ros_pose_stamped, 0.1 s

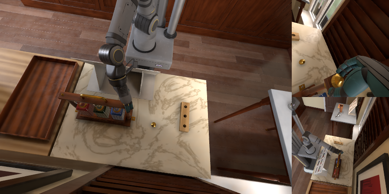R 512 -19 253, -1 -2 -100, 89 45 -2, 36, tips 13 15 104, 20 63 105, 5 63 105. Base. Camera 705 44 802, -39 2 -92, -13 99 8
pose: {position: {x: 0.5116, y: -0.0194, z: 0.2534}, orientation: {x: -0.522, y: -0.853, z: 0.012, w: 0.000}}
gripper: {position: 0.0356}
thumb: {thumb_x: 0.0128, thumb_y: 0.0150, thumb_z: 0.1042}
index: {index_x: 0.0200, index_y: 0.0634, index_z: 0.1054}
middle: {middle_x: 0.0054, middle_y: 0.0630, middle_z: 0.1049}
base: {forward: 0.0000, left: 0.0000, turn_left: 0.000}

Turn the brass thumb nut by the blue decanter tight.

pose: {position: {x: 0.5137, y: -0.0186, z: 0.2551}, orientation: {x: -0.229, y: -0.974, z: 0.002, w: -0.002}}
gripper: {position: 0.0359}
thumb: {thumb_x: 0.0130, thumb_y: 0.0143, thumb_z: 0.1042}
index: {index_x: 0.0201, index_y: 0.0633, index_z: 0.1055}
middle: {middle_x: 0.0055, middle_y: 0.0631, middle_z: 0.1049}
